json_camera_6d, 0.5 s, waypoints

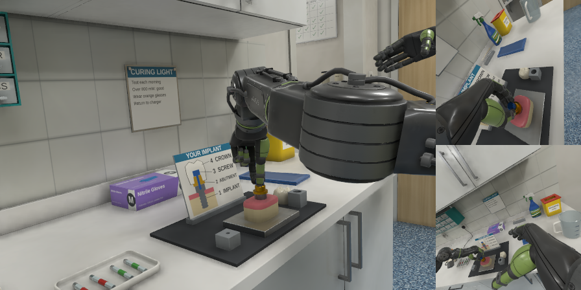R 453 -222 845, -72 57 -40, -53 -7 85, 96, tips 15 -12 123, 21 106 124, 4 106 125, -13 107 122, -28 104 102. L 89 73 738, 8 99 14, 3 13 -99, 11, tips 15 -35 124, 24 -62 125, 6 -59 125, -10 -41 57, -22 -41 52. Camera 292, -7 -99 -14
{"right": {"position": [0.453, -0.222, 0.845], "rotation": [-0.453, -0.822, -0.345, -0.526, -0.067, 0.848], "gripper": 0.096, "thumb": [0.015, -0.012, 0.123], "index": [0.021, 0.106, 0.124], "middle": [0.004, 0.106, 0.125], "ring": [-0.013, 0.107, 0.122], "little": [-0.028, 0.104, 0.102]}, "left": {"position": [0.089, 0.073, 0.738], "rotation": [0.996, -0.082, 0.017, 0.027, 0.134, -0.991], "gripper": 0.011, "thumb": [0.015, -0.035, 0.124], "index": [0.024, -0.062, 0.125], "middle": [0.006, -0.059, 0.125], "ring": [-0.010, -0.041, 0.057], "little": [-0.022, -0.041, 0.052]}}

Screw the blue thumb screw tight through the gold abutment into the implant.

{"right": {"position": [0.453, -0.222, 0.845], "rotation": [-0.452, -0.822, -0.346, -0.526, -0.068, 0.848], "gripper": 0.096, "thumb": [0.015, -0.012, 0.123], "index": [0.021, 0.106, 0.124], "middle": [0.004, 0.106, 0.125], "ring": [-0.013, 0.107, 0.122], "little": [-0.028, 0.104, 0.102]}, "left": {"position": [0.089, 0.073, 0.740], "rotation": [0.974, -0.045, -0.222, -0.213, 0.151, -0.965], "gripper": 0.016, "thumb": [0.015, -0.031, 0.124], "index": [0.024, -0.066, 0.125], "middle": [0.006, -0.063, 0.125], "ring": [-0.010, -0.041, 0.057], "little": [-0.022, -0.041, 0.052]}}
